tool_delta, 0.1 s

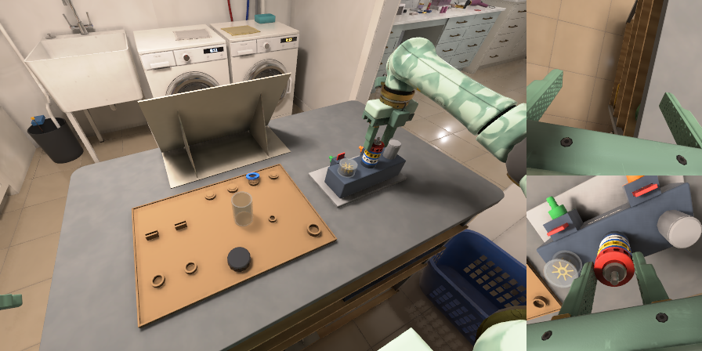R 306 378 515, 0 100 -1, 96 0 27, 41. L -493 445 116, -18 91 38, 91 0 42, 110. Base. Head -25 44. Camera 525, 0 70 72, 100 0 0

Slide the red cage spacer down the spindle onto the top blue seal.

R500500501500500500492 L500500500 B500500500
